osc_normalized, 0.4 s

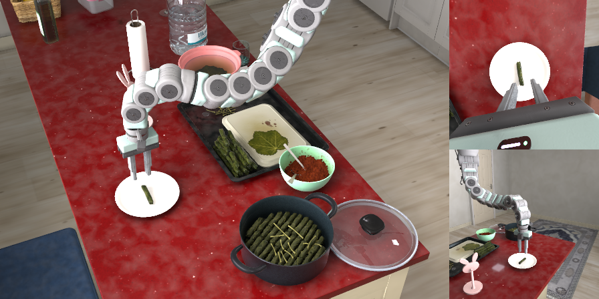R 622 157 101, 3 1 -100, 88 47 3, 34. Base. Camera 375 1473 1335, 0 -75 -66, -100 1 -1

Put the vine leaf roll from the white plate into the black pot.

[-0.077, 0.032, -0.104, -0.014, 0.048, -0.139, 0.38, 0.000, 0.000, 0.000]
